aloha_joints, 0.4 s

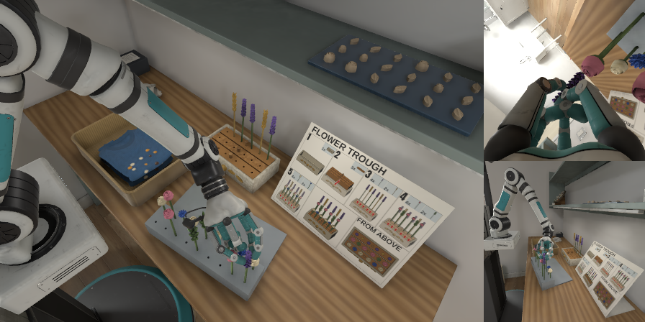R joints 21 20 130 101 -61 -124, 372 -349 226, -22 -84 -50, 97 -25 0, 20, tips 0 -8 146, -11 3 116, 13 19 146, -13 18 146, 21 7 90. Torso joints 702. Base. Camera 181 -519 847, 46 46 -76, 72 -70 2
[0.364, 0.356, 2.273, 1.762, -1.066, -2.163, 0.12, 0.000, -0.008, 0.146, -0.011, 0.003, 0.116, 0.013, 0.019, 0.146, -0.013, 0.018, 0.146, 0.021, 0.007, 0.090, 0.702, 0.000, 0.000, 0.000]

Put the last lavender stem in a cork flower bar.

[0.360, 0.297, 2.282, 1.791, -1.078, -2.218, 0.03, 0.000, -0.001, 0.141, -0.013, 0.004, 0.112, 0.011, 0.014, 0.144, -0.010, 0.013, 0.143, 0.020, 0.007, 0.094, 0.702, 0.000, 0.000, 0.000]
